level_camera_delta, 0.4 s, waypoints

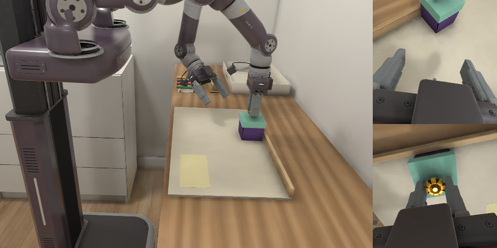R 244 410 945, 0 100 -1, 0 -1 -100, 33. L 128 417 1063, 55 64 -54, -71 1 -70, 94. Base. Camera 517, 2 45 89, 100 -4 0

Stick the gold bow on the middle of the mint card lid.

R502515500500499499498 L500500500500500500500 B500500500
